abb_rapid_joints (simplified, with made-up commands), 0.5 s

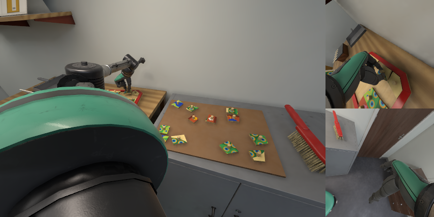R joints 108 96 -58 138 -82 94 -138, 320 -300 1205, 0 0 -100, 100 0 0, 96, tips 15 -12 123, 21 106 124, 4 106 125, -13 107 122, -28 104 102. L joints 13 88 -22 46 60 -69 82, 243 867 946, 0 3 -100, 42 -91 -3, 2, tips 16 -34 124, 16 -56 126, 6 -44 66, -10 -42 59, -22 -41 53. Torso joints 289. Base. Head 60 35. Camera 79 77 1358, 36 71 -60, 86 -50 -7
T_ROB_R: MoveAbsJ [108.1,96.2,-58.4,137.8,-82.1,94.0,-137.6], v10, fine, tool0;
T_ROB_R: g_MoveTo 96.0;
T_ROB_R: Set_thumb [15.0,-12.1,123.1];
T_ROB_R: Set_index [21.1,105.7,124.2];
T_ROB_R: Set_middle [4.0,106.3,125.3];
T_ROB_R: Set_ring [-12.5,106.7,121.6];
T_ROB_R: Set_little [-28.1,104.4,102.2];
T_ROB_L: MoveAbsJ [13.2,88.4,-22.1,45.9,59.6,-68.7,81.8], v10, fine, tool0;
T_ROB_L: g_MoveTo 1.6;
T_ROB_L: Set_thumb [16.1,-33.8,123.9];
T_ROB_L: Set_index [16.0,-56.4,125.6];
T_ROB_L: Set_middle [6.3,-44.4,66.3];
T_ROB_L: Set_ring [-10.3,-41.6,59.1];
T_ROB_L: Set_little [-21.6,-40.9,53.2];
Set_torso [288.7];
Set_base [0.0,0.0,0.0];
Set_head [60.1,34.7];

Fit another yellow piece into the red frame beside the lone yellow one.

T_ROB_R: Set_thumb [14.9,-12.0,123.1];
T_ROB_R: Set_index [21.1,105.6,124.3];
T_ROB_R: Set_ring [-12.6,106.7,121.6];
T_ROB_L: MoveAbsJ [18.8,84.0,-20.5,43.2,52.4,-70.4,80.1], v50, fine, tool0;
T_ROB_L: g_MoveTo 0.0;
T_ROB_L: Set_thumb [16.4,-40.2,122.2];
T_ROB_L: Set_index [16.8,-50.3,123.7];
T_ROB_L: Set_middle [6.2,-44.2,66.8];
T_ROB_L: Set_ring [-10.0,-41.4,59.1];
T_ROB_L: Set_little [-21.2,-40.9,53.1];
Set_head [60.0,34.7];
